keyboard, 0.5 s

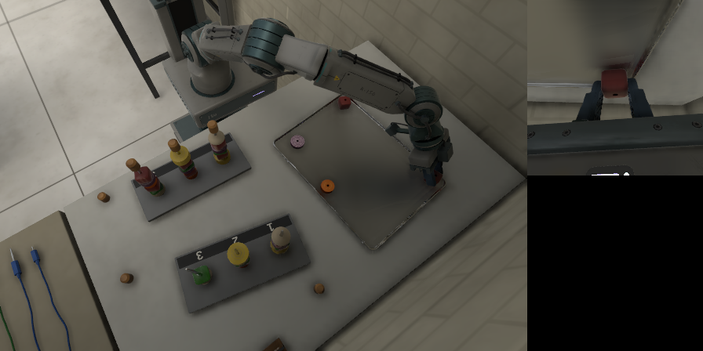R 435 682 294, 47 80 -38, 62 0 78, 30. Base. Camera 712, -1 92 40, 100 1 0

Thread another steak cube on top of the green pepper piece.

> a52 r57 s22 e1 x1
